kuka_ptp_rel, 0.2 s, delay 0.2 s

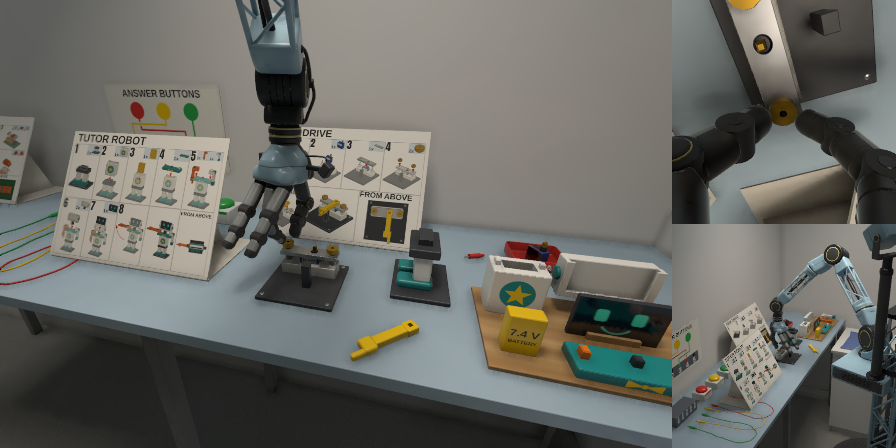R joints 23 41 36 107 -32 46 -148, 685 45 97, -5 0 -100, -100 2 5, 18, tips 0 -22 176, 30 125 157, 0 19 178, -30 122 160. Torso joints 491. Base. Camera 246 -341 369, 78 48 -41, 53 -85 0

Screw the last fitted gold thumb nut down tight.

PTP_REL {A1 -0.13, A2 0.20, A3 -0.21, A4 0.11, A5 -0.19, A6 -0.33, A7 0.15}
